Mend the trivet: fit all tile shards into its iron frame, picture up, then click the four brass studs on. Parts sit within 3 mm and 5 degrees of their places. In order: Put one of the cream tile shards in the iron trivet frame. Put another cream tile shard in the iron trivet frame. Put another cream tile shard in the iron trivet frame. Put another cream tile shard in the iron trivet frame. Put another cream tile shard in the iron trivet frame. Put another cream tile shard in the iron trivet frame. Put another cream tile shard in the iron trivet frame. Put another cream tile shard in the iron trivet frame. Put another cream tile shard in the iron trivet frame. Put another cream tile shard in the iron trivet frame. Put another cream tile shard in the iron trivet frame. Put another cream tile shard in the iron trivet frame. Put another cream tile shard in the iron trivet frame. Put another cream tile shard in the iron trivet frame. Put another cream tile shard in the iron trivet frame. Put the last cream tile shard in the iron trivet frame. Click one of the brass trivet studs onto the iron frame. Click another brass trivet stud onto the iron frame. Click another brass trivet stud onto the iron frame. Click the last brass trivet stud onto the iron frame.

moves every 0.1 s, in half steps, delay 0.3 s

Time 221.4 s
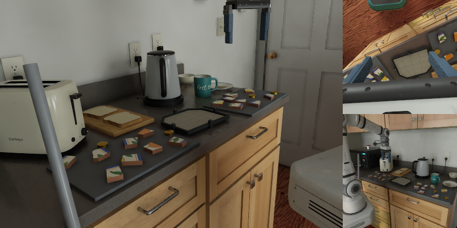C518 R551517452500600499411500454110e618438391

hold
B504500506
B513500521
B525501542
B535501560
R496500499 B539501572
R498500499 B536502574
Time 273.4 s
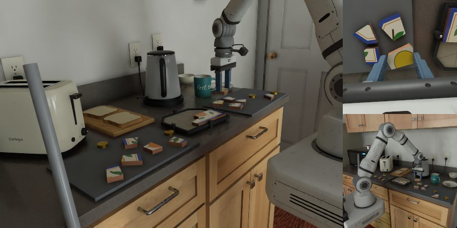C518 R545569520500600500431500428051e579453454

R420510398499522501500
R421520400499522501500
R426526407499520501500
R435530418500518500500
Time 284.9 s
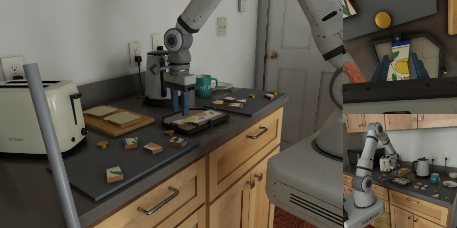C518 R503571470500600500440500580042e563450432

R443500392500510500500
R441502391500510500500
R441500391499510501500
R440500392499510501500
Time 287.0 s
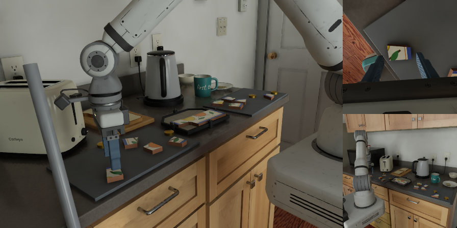C518 R463578398500600500460500592063e537464403

R500512500500500500482
R500504500
hold
hold
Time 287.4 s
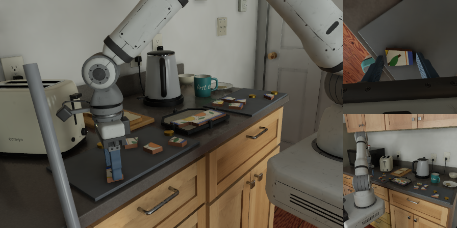C518 R463584398500600500460500592063e535466403

R500500500
hold
R500498500500500500493
R500488500500500500504
R501474501
R503446508500496500500
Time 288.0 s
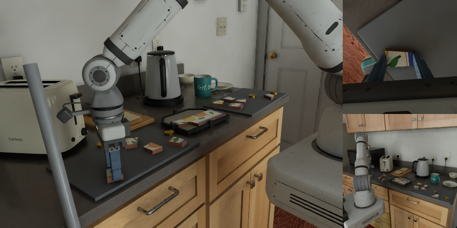C518 R463584398500600500460500592050e535466403

R509428522500488500500
R521436550500468500500
R534458580500450500500
R543482602501436499500
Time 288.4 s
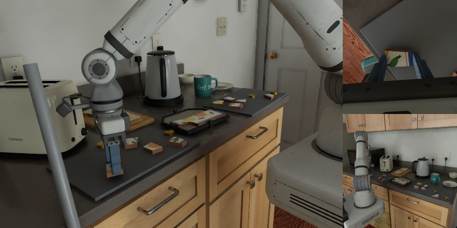C518 R463577399500600500458500591050e540462404

R548494612501430499500
R551500615501426499500
R549500616500424500500
R549500616500424500500
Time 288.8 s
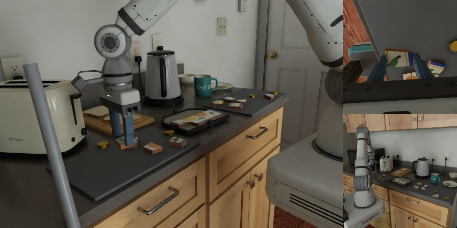C518 R471569416500600500429500570050e547456412

R549500616501426499500
R549500616501426499500
R549502616501426499500
R549510616501424499500
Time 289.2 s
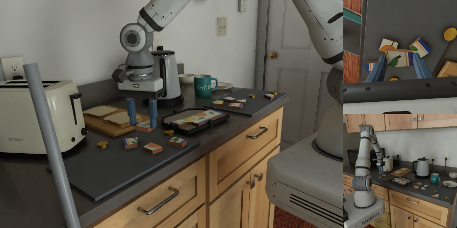C518 R481569440500600499403500525050e553453422

R549520614501426499500
R546530608500430500500
R540532597501438501500
R528526566503456500500
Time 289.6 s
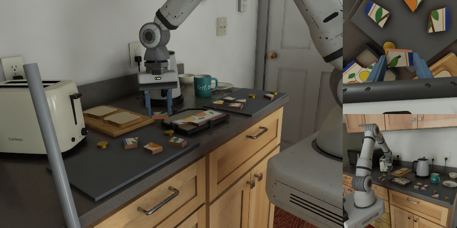C518 R491571463500600499404500473050e556454433

R516516535501476499500
R506506511501490499500
R502502504
hold
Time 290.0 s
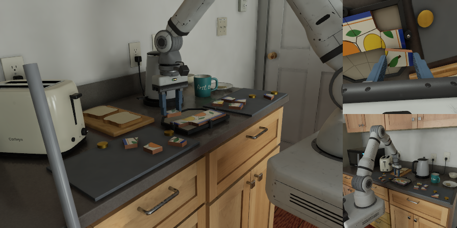C518 R498576480500600499420500439050e556457441

hold
R500506500
R500512500
R500516500
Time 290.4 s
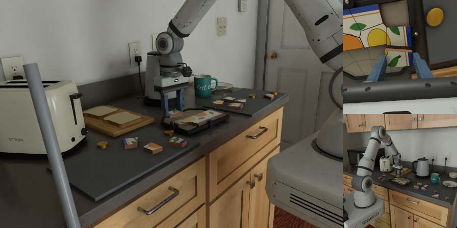C518 R499577481501600500422500437050e556457441

R499516499
R500514497
R501510499
R501508499
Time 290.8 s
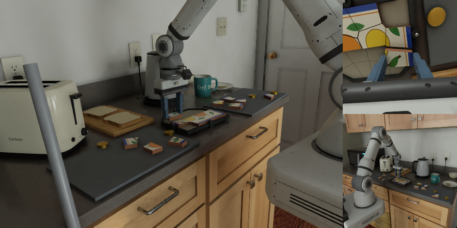C518 R499580481501600500422500437050e555458442

R501508499
R500508497
R499506499
hold
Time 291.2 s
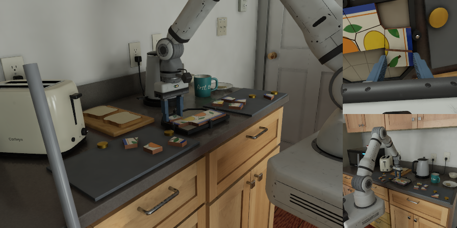C518 R499582481501600500422500437050e554459442

hold
R500500500
hold
R500500500499500501510
R500500500500500500504
R501500501500500500500
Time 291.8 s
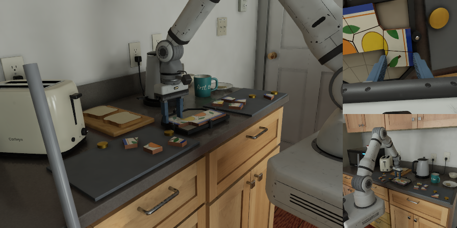C518 R498583481501600500422500437050e553459443

hold
R500498500
R500490500
R500476500
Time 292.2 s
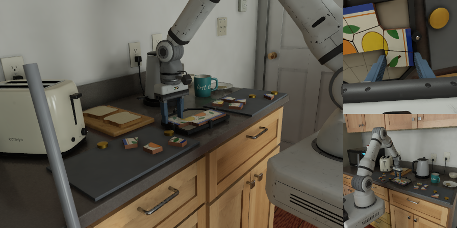C518 R499583481500600499422500437054e553459443

R507452507500498500500
R517434517500496500505
R542442540500488500500
R565464565500482500500
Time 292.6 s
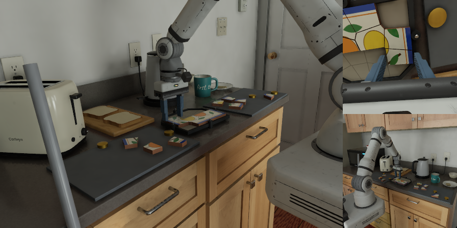C518 R499578481500600499422500437054e556457441

R584484586500476500500
R590494594500474500500
R593500594501474499500
R594504596501474499500
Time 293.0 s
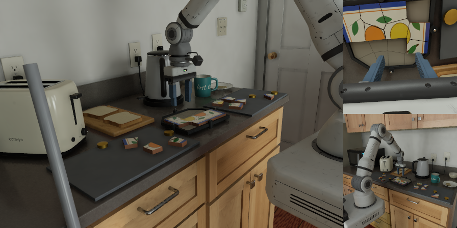C518 R510570493500600499430499429059e565453444

R594512596501474499500
R594520596500474500500
R585528590500476500500
R577530579501478499500
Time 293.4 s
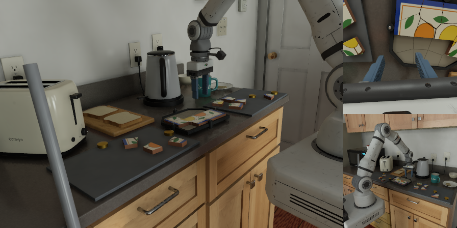C518 R530570512500600499444499417059e572454452

R554524554501484499500
R530514529501490499500
R510506513
hold
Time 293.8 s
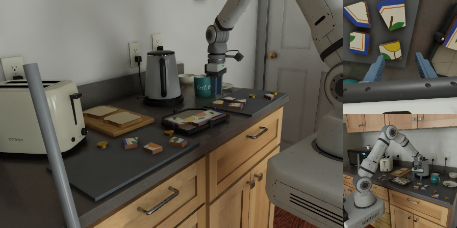C518 R545576528500600499458499409059e577459463

R500500500
hold
R500502500
R500510500
R499520499
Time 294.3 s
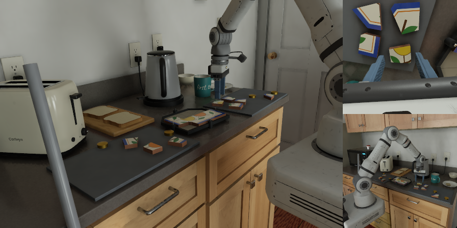C518 R546577530500600499459499409059e577460464

R499528499
R500528500
R500520500
R500512500500500500481
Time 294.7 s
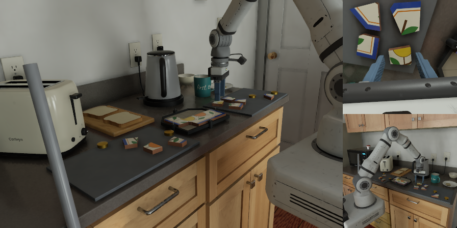C518 R546580530500600499459500409059e577461465

hold
hold
hold
hold
